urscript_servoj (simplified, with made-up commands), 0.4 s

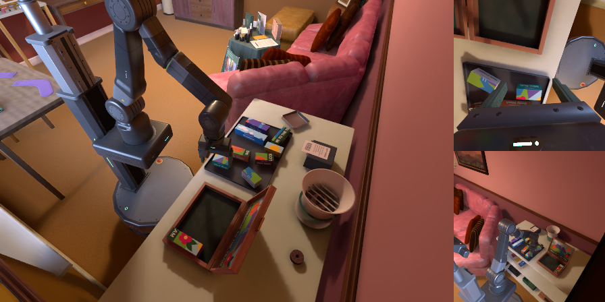R joints 4 33 93 0 54 79, 510 -97 106, 0 0 -100, -99 -12 0, 96. Torso joints 364. Base. Camera 722 -572 768, -22 62 -76, 94 33 0
servoj([0.0677, 0.5776, 1.6244, -0.0061, 0.9386, 1.3857])
rq_move(31)
set_torso([0.364])
set_base([0.000, 0.000, 0.0000])

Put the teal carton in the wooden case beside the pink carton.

servoj([-0.0852, 0.5908, 1.6628, -0.0016, 0.8900, 1.6989])
